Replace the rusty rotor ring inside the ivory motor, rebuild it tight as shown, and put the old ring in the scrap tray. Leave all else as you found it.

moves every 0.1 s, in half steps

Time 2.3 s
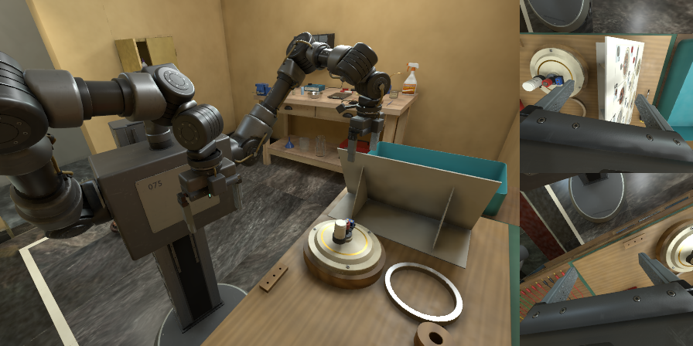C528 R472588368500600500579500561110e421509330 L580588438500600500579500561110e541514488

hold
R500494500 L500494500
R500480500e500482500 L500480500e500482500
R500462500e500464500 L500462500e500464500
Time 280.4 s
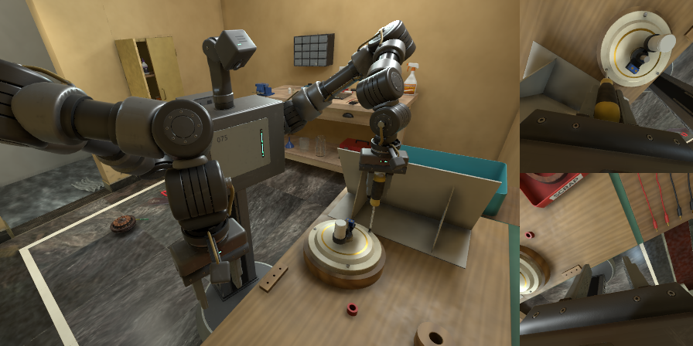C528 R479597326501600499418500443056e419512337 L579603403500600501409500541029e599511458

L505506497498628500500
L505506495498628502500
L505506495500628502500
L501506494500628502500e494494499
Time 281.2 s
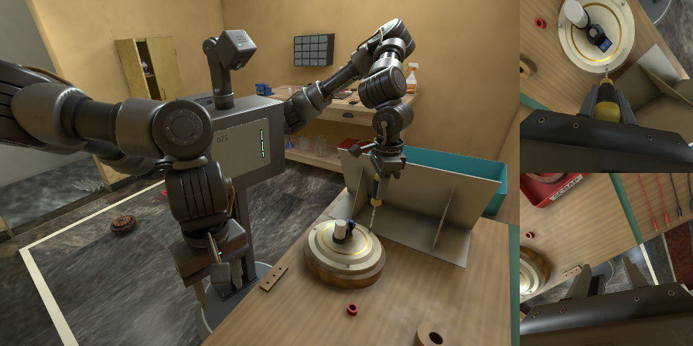C528 R479597326501600499418500443056e419512337 L580602402500600500513500599029e598510458

L499490504498406500500e503500507
L497496505500378500500e505504503
L497498503500370500500
L497500503500368500500
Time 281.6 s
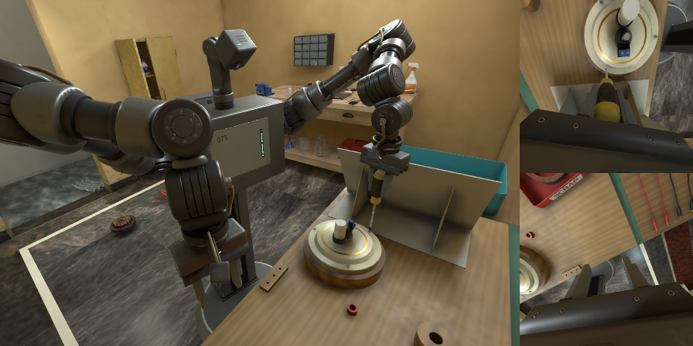C528 R479597326501600499418500443056e419512337 L580601403500600500437500577029e599510459

L498500502500368498500e506510499
L496500501500368500500
L494500501500368500500
L494500501500368500500e505508497
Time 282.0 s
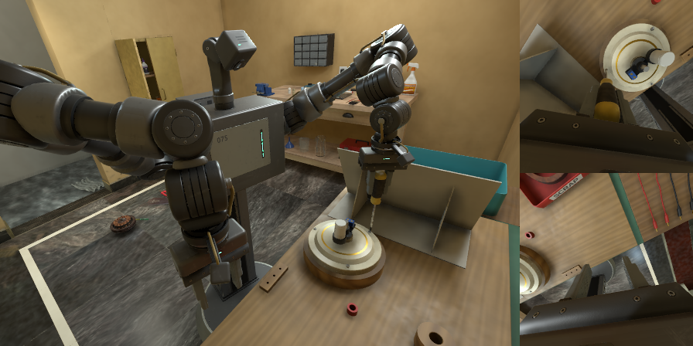C528 R479597326501600499418500443056e419512337 L579601403500600500400500499029e601513459

L496500499500368500500
L496500499500368500500e497498495
L497500497500368500500
L497500497500368500500e497500493
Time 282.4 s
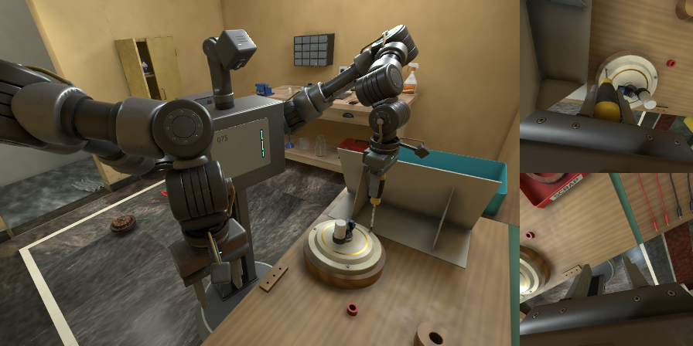C528 R479597326501600499418500443056e419512337 L578601403500600500438500421029e601513458

L497500495500368500500
L499498496500368500500
L501498496500368500500e503510495
L501498496500366500500
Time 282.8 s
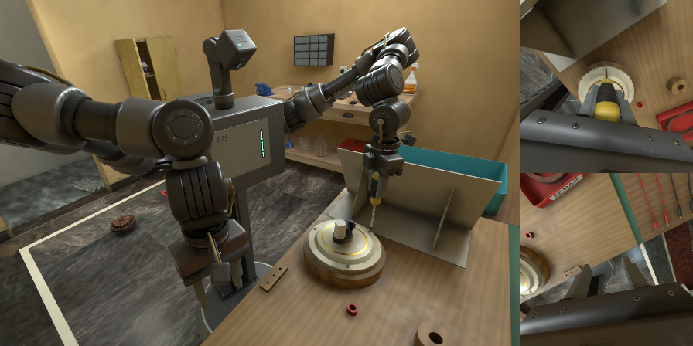C528 R479597326501600499418500443056e419512337 L578601402500600500523500403029e602515457

L503500497500368500500e503508495
L503500497500368500500e494492499
L505500497500368500500
L504498499500368500500e498498500
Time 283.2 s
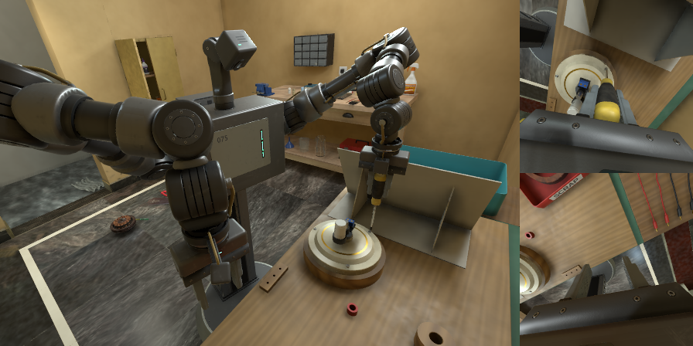C528 R479597326501600499418500443056e419512337 L579601401500600500591500458029e602515457

L504502501500376500500
L502510500500418500500
L500520500500468500500
L498514500500518500500
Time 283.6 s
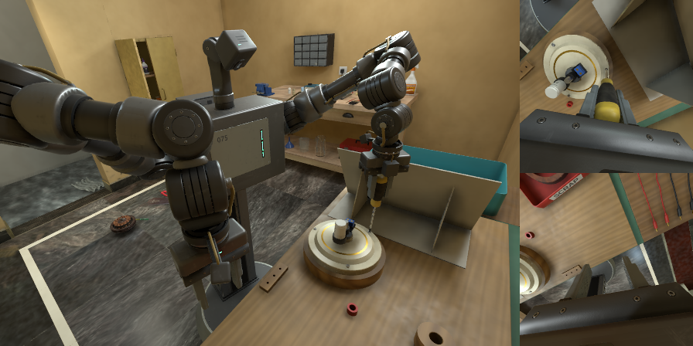C528 R479597326501600499418500443056e419512337 L579602401500600500600500502029e603517456

L500508502500544500500e498498500
L500508502500538500500e498496502
hold
hold
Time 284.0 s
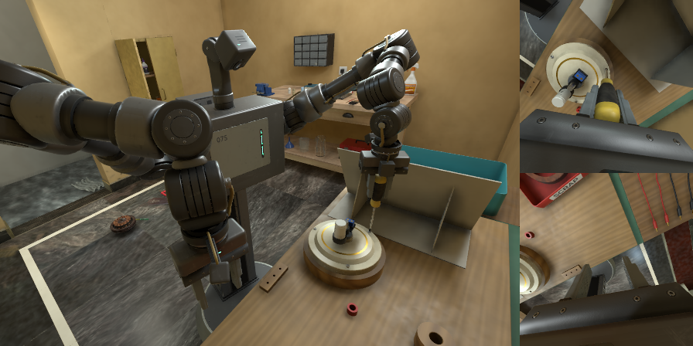C528 R479597326501600499418500443056e419512337 L579603401500600500598500483029e602516456

hold
L500506500500550500500
L498506502500596500500
L498506502500624500500e492492498
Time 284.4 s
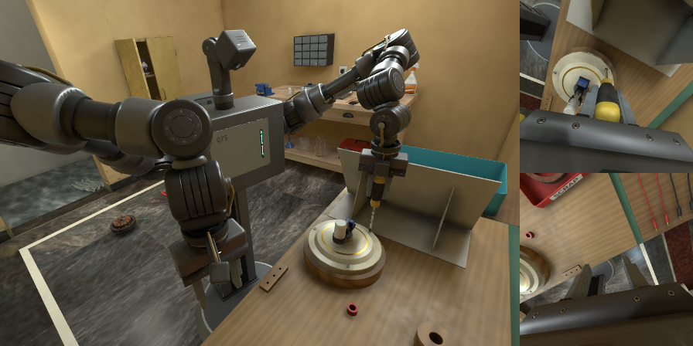C528 R479597326501600499418500443056e419512337 L579603401500600500584500446029e602516456

L497506503500628500500
L497506503500628500500
L499506504500628500500e494490501
L501506504500628500500
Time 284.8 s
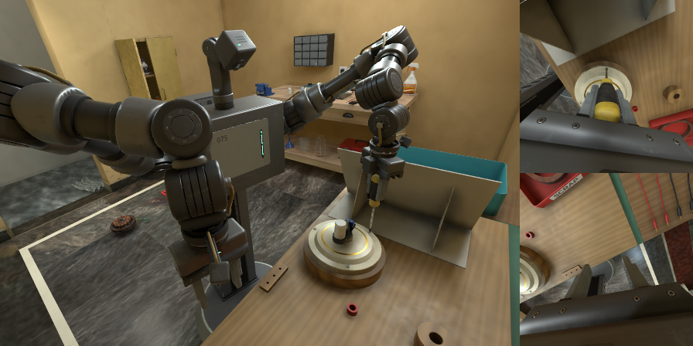C528 R479597326501600499418500443056e419512337 L578603402499600500514500401029e601514457

L501506504500628500500
L503506505498628500500e495490505
L503506503498628500500
L505506503498628500500
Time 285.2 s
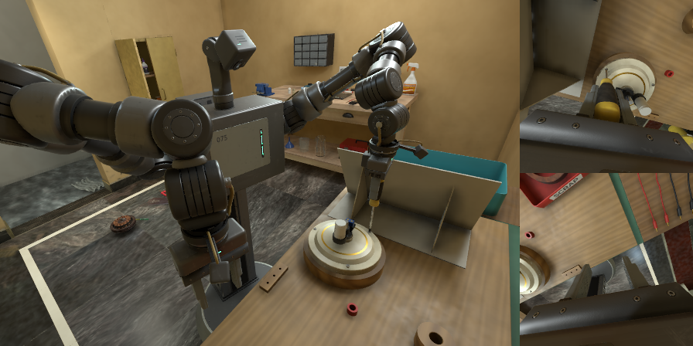C528 R479597326501600499418500443056e419512337 L578603403500600501434500424029e600512458

L506506501498628500500e493492503
L506506501498628500500
L506506499498628500500e504504501
L504506499498630500500
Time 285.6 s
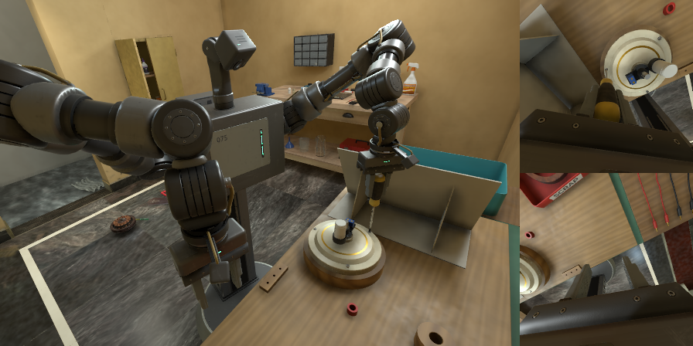C528 R479597326501600499418500443056e419512337 L579603403500600501400500500029e599511458

L507506497498628502500
L505506497498628502500
L505506495498628502500
L503506495498628500500e506510499
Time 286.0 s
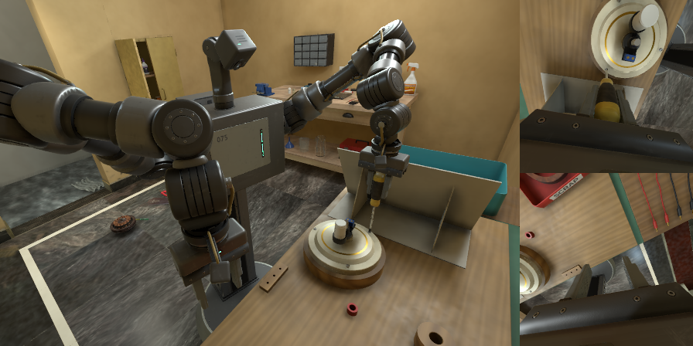C528 R479597326501600499418500443056e419512337 L580603403500600501435500576029e599511458

L503506495498628502500
L503506495500628502500
L501506494500620502500
L501496496500580502500
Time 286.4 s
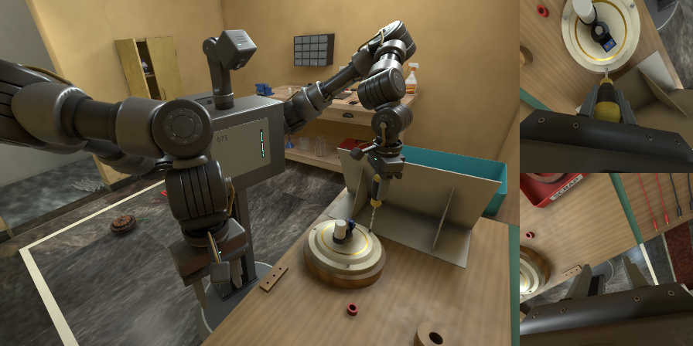C528 R479597326501600499418500443056e419512337 L580603402500600501510499599029e599511458

L500488498498528502500
L500486500498460500500
L497490503500406500500
L497496505500374500500e506508501
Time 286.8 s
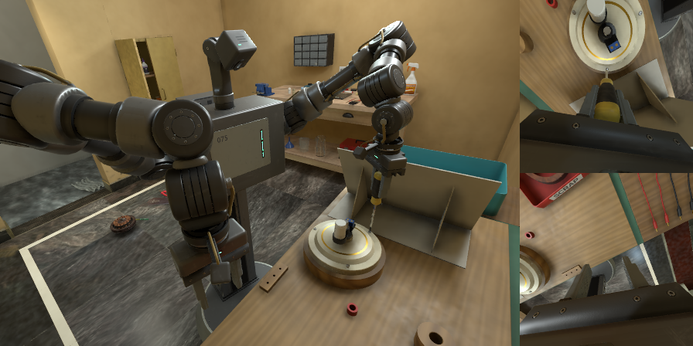C528 R479597326501600499418500443056e419512337 L580601402500600500476500597029e599511459

L497500505500368500500
L497500503500368500500
L497500503500368500500e506508499
L496500501500368500500
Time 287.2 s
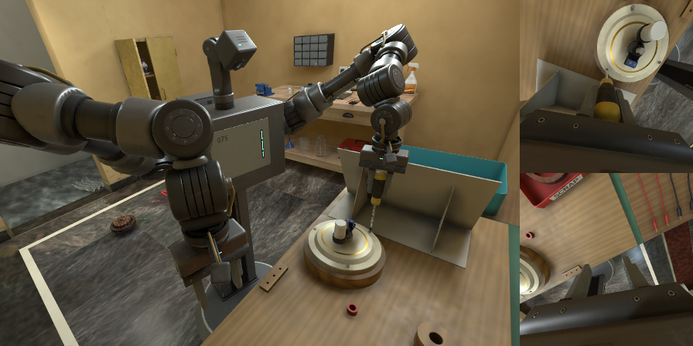C528 R479597326501600499418500443056e419512337 L580601403500600500409500542029e601513459

L494500501500370500500e500502498
L494500501500368500500e498498498
L494498499500368500500
L496498499500368500500
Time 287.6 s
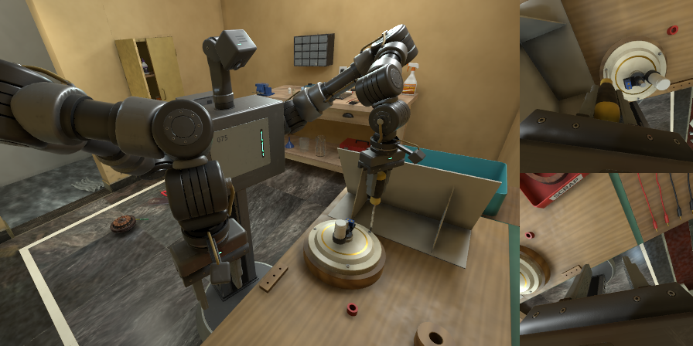C528 R479597326501600499418500443056e419512337 L579601403500600500410500455029e601513458

L497500497500366500500e503508495
L499500496500368500500
L499500496500368500500
L499498496500368500500e503508495
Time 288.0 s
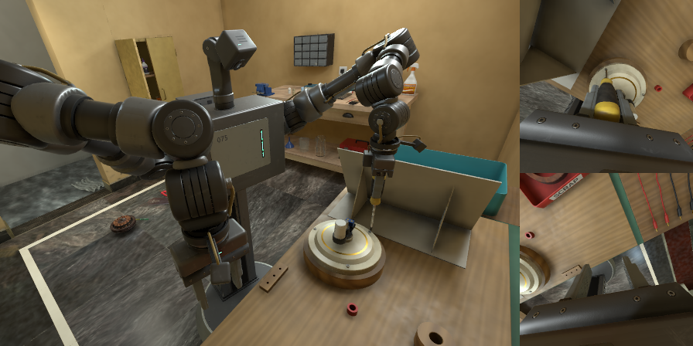C528 R479597326501600499418500443056e419512337 L578601402500600500479500402029e602516457

L499500496500368500500
L501500496500368500500e491490496
L503500497500368500500
L503498497500368500500e496496499
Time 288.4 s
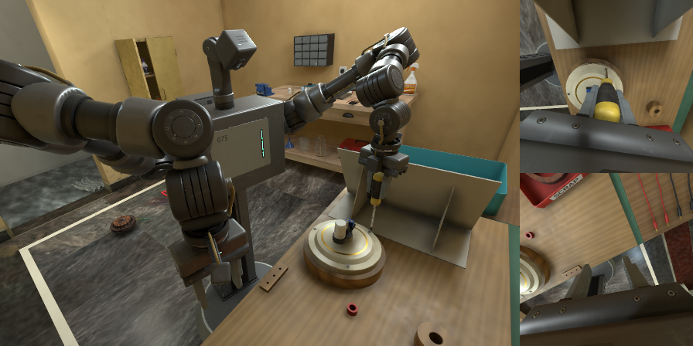C528 R479597326501600499418500443056e419512337 L579601401500600500563500423029e602515457

L503498497500368500500
L504500499500368500500e502504498
L504502501500374500500e502502500
L502510500500418500500
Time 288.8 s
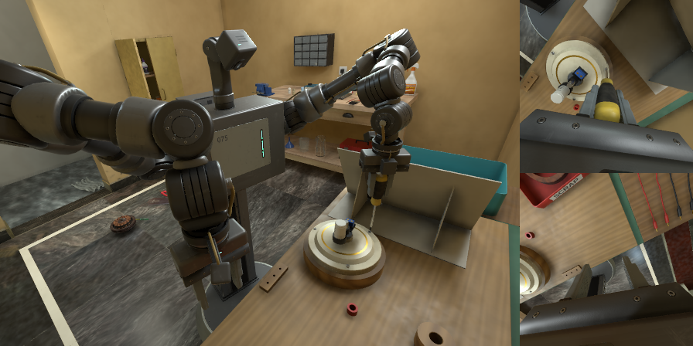C528 R479597326501600499418500443056e419512337 L579601401500600500600500497029e602516456

L500518500500468500500
L500516500500518500500
L500508502500552500500
L498508502500586500500e496494501
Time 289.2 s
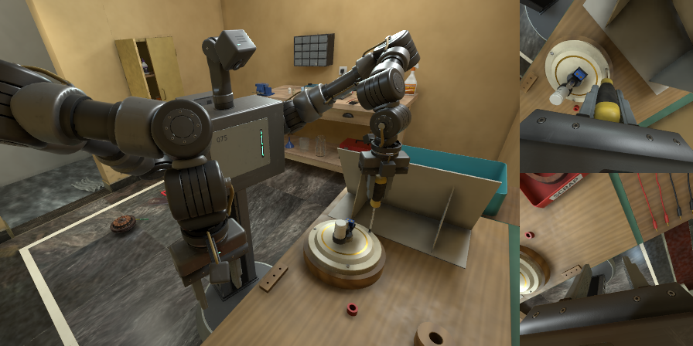C528 R479597326501600499418500443056e419512337 L579603401500600500598500482029e603517456

L498506502500610500500e492488500
L498506502502624500500
L497506503500626500500
L499506504500626500500e494492501
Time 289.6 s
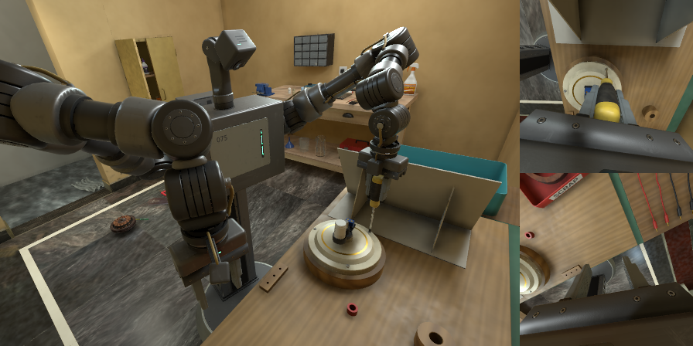C528 R479597326501600499418500443056e419512337 L578603401500600500555500416029e601515456

L501506504500626500500
L501506504500628500500
L501506504500628500500e493490503
L503506505498626500500
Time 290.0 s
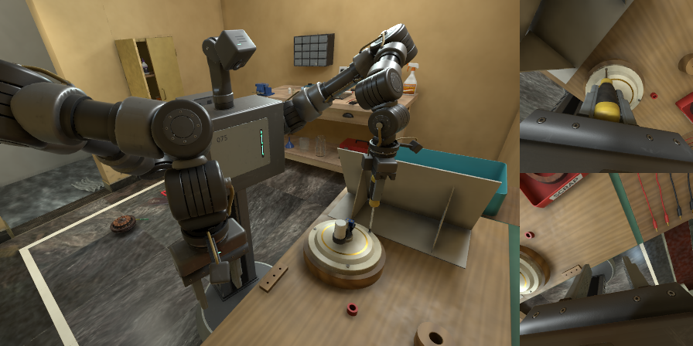C528 R479597326501600499418500443056e419512337 L578603402499600501473500404029e600513457

L503506503498628500500
L505506503498626500500e495492503
L506506501498628500500
L506506501498628500500
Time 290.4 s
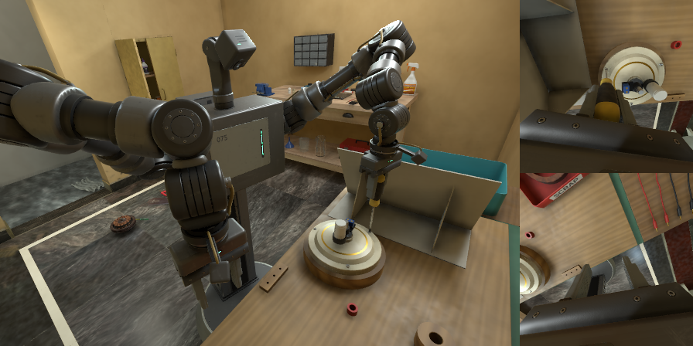C528 R479597326501600499418500443056e419512337 L578603403499600501410500457029e599511458

L506506499498628500500e506508501
L506506499498628500500
L507506497498628500500
L505506497498628502500
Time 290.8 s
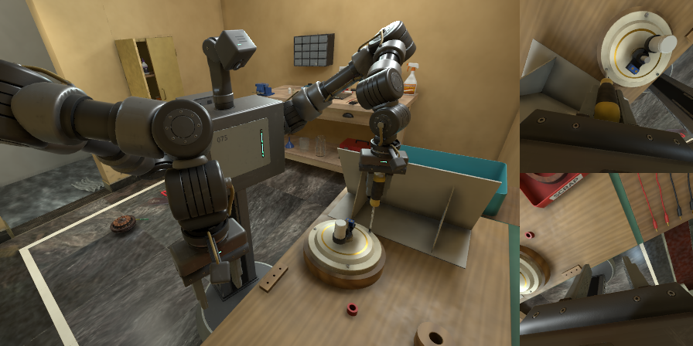C528 R479597326501600499418500443056e419512337 L579603403500600501408500539029e599511458

L505506495498626502500
L503506495498628502500e508510500
L503506495498628502500
L501506494498628502500
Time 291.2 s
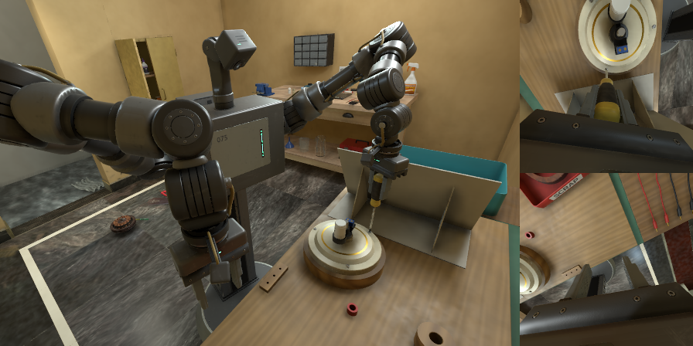C528 R479597326501600499418500443056e419512337 L580603403500600501468499595029e600512458

L501506494498620502500
L499506496500584502500
hold
L498506498500514502500
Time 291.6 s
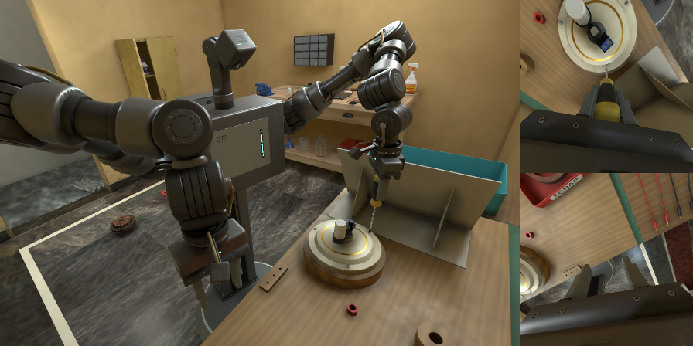C528 R479597326501600499418500443056e419512337 L580603402501600501512499599029e599511457

hold
hold
L500506500498496502500
L500506500498488502500
L500502500500488502500
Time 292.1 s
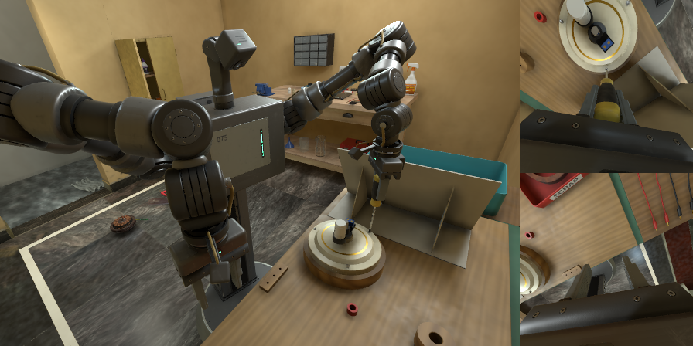C528 R479597326501600499418500443056e419512337 L580603402500600500509500600029e599511458

L500496500
L500488500
L500480500
L498482502
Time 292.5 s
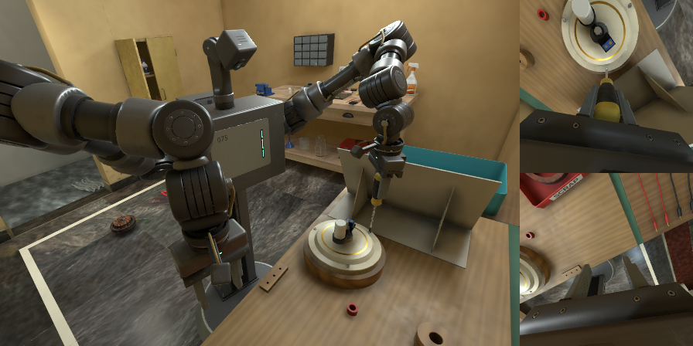C528 R479597326501600499418500443056e419512337 L581601402500600500506500600029e599511458

hold
L500498500
hold
hold
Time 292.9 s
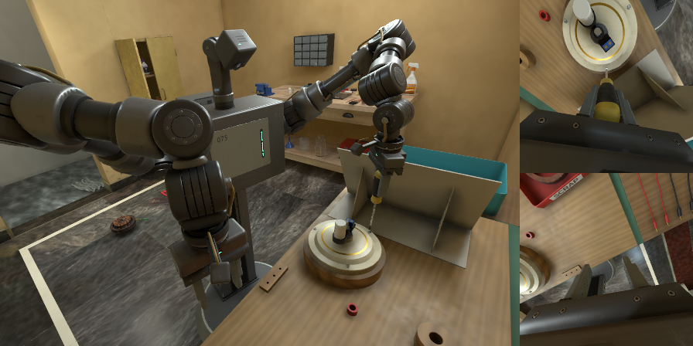C528 R479597326501600499418500443056e419512337 L580600402500600500506500600029e599510459

L501480496500468500500e491488502
L503462488500432500500e485484501
L506464475500400498500e486490489
L506482464500384498500e492504474
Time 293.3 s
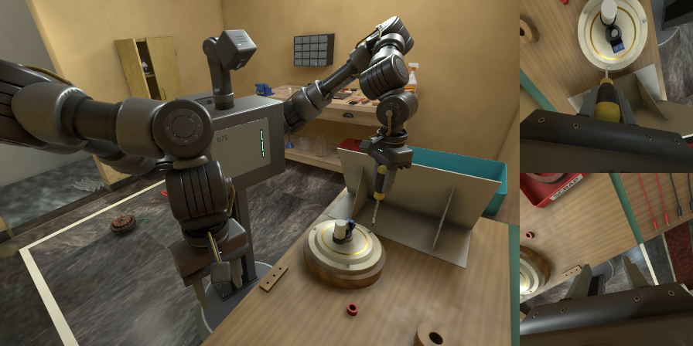C528 R479597326501600499418500443056e419512337 L581595400500600500467500595029e597508458

L508494457500376500500e494512464
L508498455498372500500
L504498454498370500500
L497498456500372498500e487512458
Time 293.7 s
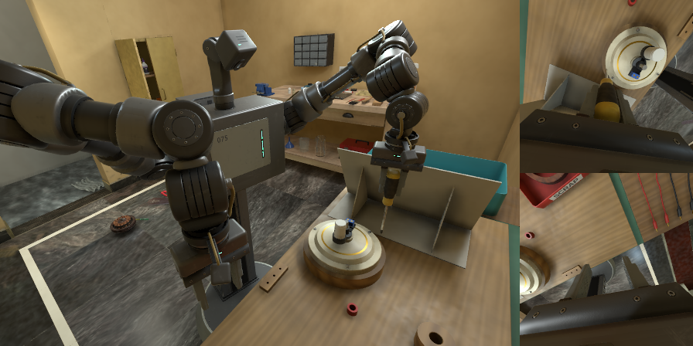C528 R479597326501600499418500443056e419512337 L582594391500600500407500537029e596511451

L489498457500372500500e477500458
L485498456500372500500e476502460
L483498457500372500500e476500462
L480500461500372498500e476504462
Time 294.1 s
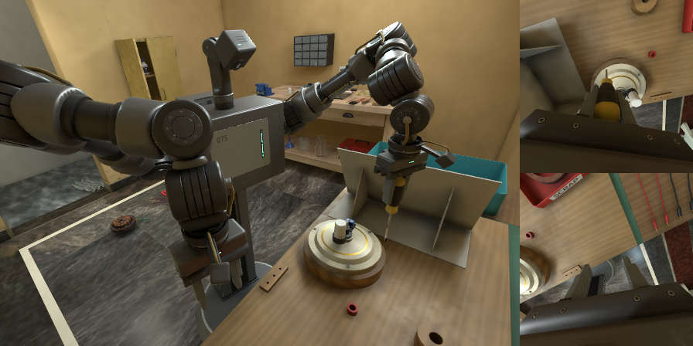C528 R479597326501600499418500443056e419512337 L580594383499600500412500452029e591512443

L477500464500372498500e475502464
L473500465500370500500e475504466
L469498466498372500500e474500470
L466500468498374500500e474502470
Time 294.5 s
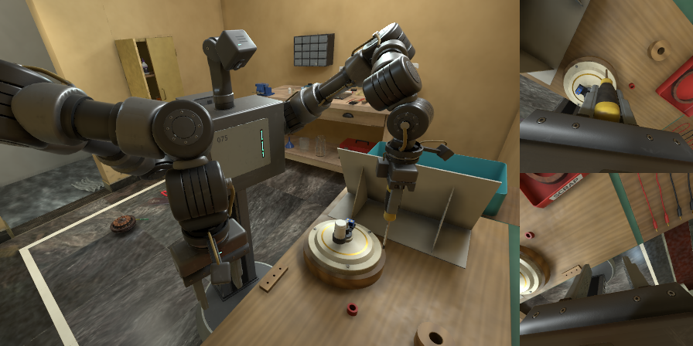C528 R479597326501600499418500443056e419512337 L575594375500600500480500402029e586512436

L463500473500372500500e473498474
L462502479500372500500e477502474
L458504485500372500500e480502479
L457508490500372500500e488508481
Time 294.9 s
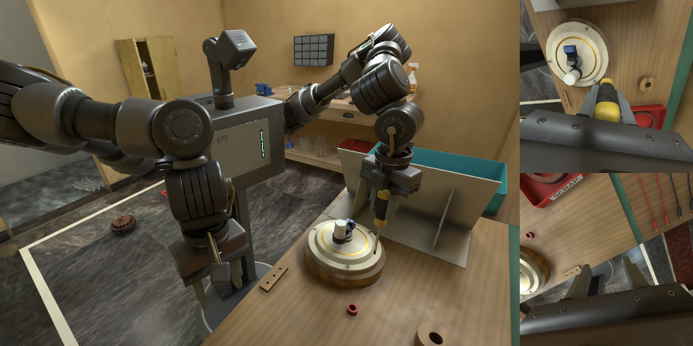C528 R479597326501600499418500443056e419512337 L567595371500600500562500422029e582513431

L456508496500372500500e491506486
L457508501500372500500e492506488
L458508503500378500500e494506490
L464508504500394500500e492500492
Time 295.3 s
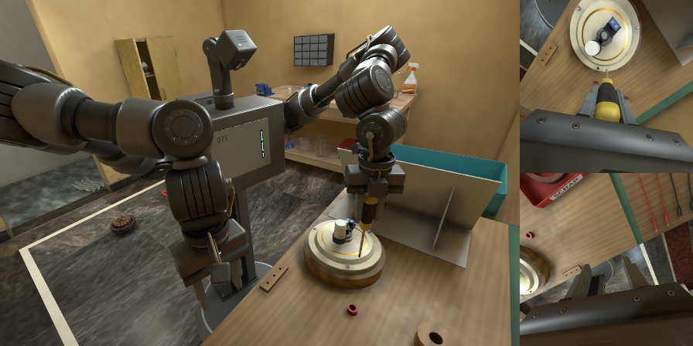C528 R479597326501600499418500443056e419512337 L559596371500600500600500495029e580514428

L477504503500432502500e493496496
hold
hold
L502500500500500500500
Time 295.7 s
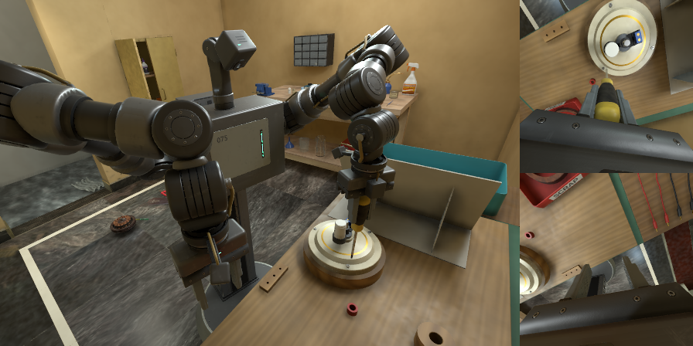C528 R479597326501600499418500443056e419512337 L556597371500600500597500525029e579513428

hold
L495508497500498500500
L483520492500494500500
L480528489500492500500
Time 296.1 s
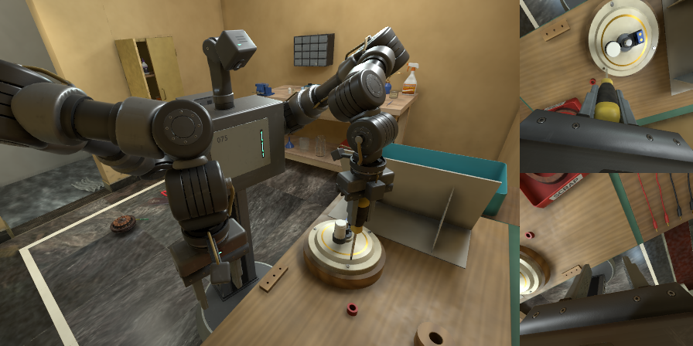C528 R479597326501600499418500443056e419512337 L555599370500600500596500527029e579515427

L487528493
L497520497
hold
L500510502
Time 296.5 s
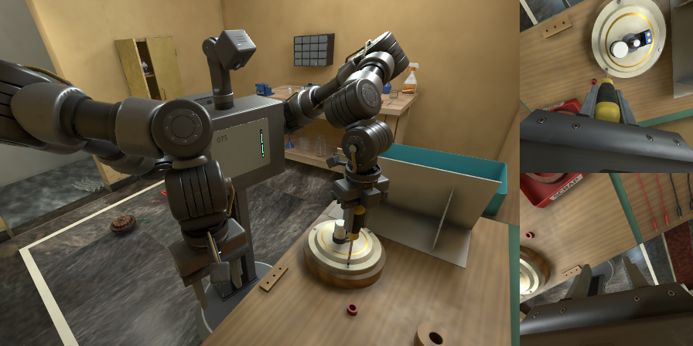C528 R479597326501600499418500443056e419512337 L553602369500600500596500529029e578517425

hold
hold
L498510500502550500500
L496510499500598500500e485486501
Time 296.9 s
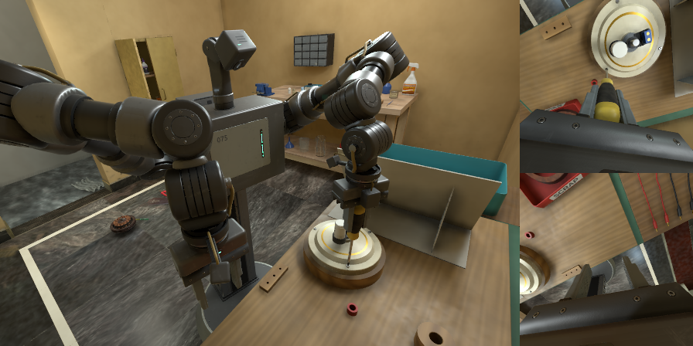C528 R479597326501600499418500443056e419512337 L553602369500600500598500520029e578516425

L494510501500628500500e483478504
L493508503500632500500e481478504
L495508503502632500500e481480504
L495508503502630500500e481480504
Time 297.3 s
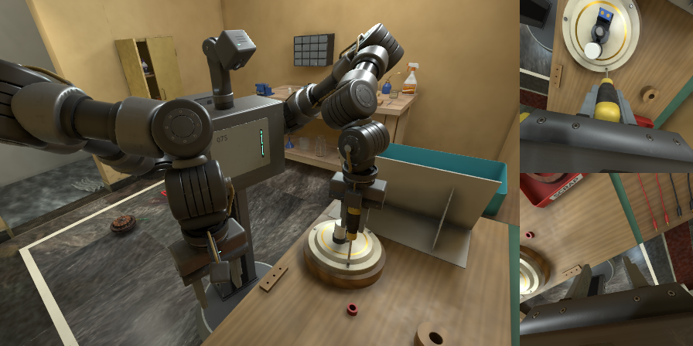C528 R479597326501600499418500443056e419512337 L552602370500600500578499438029e574512426

L497508503502632500500e481480504
L497508505500632500500e480478506
L499508506500632500500e482480506
L501508506500632500500
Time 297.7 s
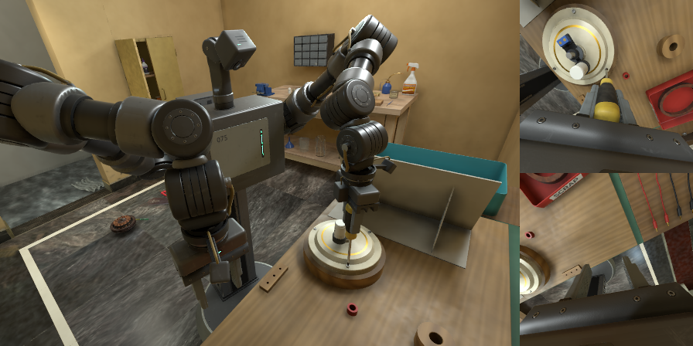C528 R479597326501600499418500443056e419512337 L551602371500600500502500400029e570507427

L503508505500632500500e495494503
L503508505500632500500e505502503
L505508503500632500500e506502501
L505508503500634502500e510506500
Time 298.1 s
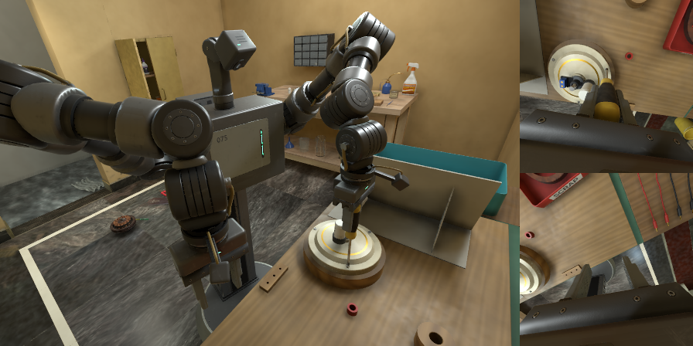C528 R479597326501600499418500443056e419512337 L551602372501600500424501435029e569506428

L506508501500632502500e508504502
L506508499500630502500e510506500
L506508499500632502500e510506500
L505508497500632502500e508506500
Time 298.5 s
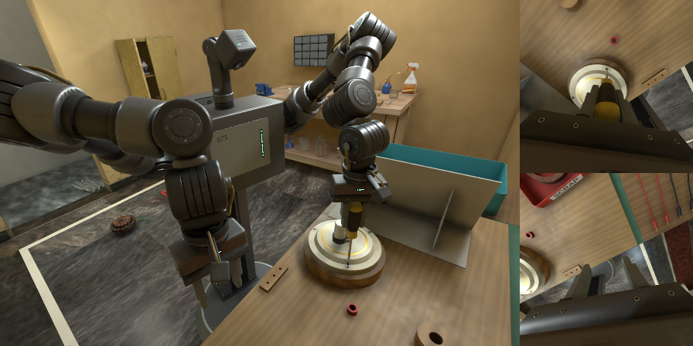C528 R479597326501600499418500443056e419512337 L553602372501600500402501518029e570506428

L505508497500634502500e506506499
L503508495500632502500e504506499
L503508495500632502500e507508497
L501508494500632502500e503506497
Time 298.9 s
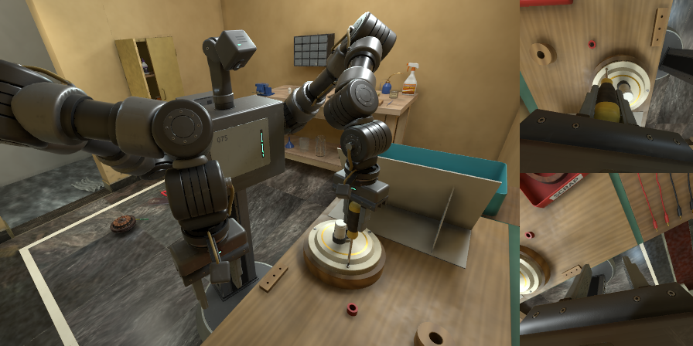C528 R479597326501600499418500443056e419512337 L554602371501600500452500588029e570506428

L501508494500632502500e507508495
L499508494500624502500e501504496
L499508496500582502500
L498508498500538502500
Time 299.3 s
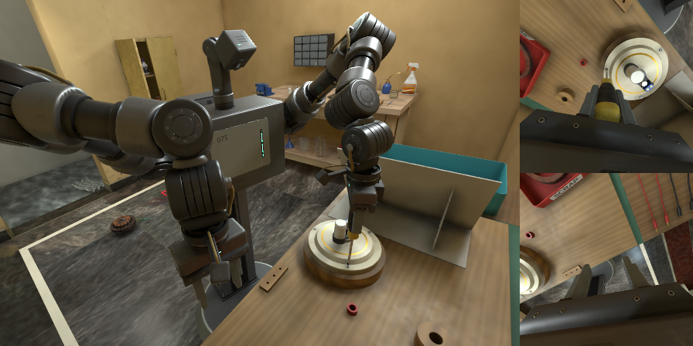C528 R479597326501600499418500443056e419512337 L554602370501600500527500596029e569506428

hold
hold
L500508500
L500502500
